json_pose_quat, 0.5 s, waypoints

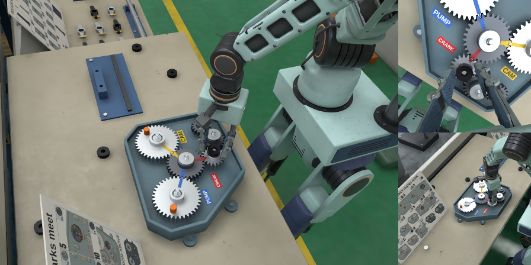R 319 21 93, 1 -2 -100, 80 -60 2, 40. Base. Camera 605 551 828, -27 -60 -75, -94 34 7
{"arm": {"position": [0.319, 0.021, 0.093], "rotation": [0.010, 0.895, 0.447, -0.001], "gripper": 0.040}, "base": [0.000, 0.000, 0.000]}

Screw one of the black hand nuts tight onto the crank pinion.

{"arm": {"position": [0.319, 0.022, 0.093], "rotation": [0.006, 0.536, 0.844, -0.006]}}
